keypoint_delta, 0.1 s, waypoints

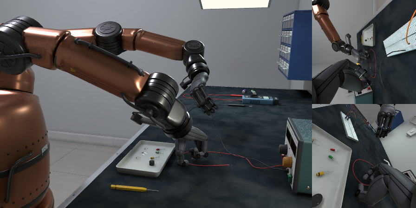R 80 302 630, 4 100 2, 74 -5 67, 7, tips 14 25 91, 15 53 92, 5 36 62, -8 34 55. L 153 216 799, 50 78 -37, 51 8 85, 4, tips 13 -31 104, 18 -48 105, 3 -48 105, -11 -48 102. Camera 301, 0 24 97, 100 1 0

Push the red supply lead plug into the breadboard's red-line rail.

R501501502502500499495501493t500501500i500500500m500500500r500499499 L501499499501502506497502498t500501500i500500500m500500500r500499500
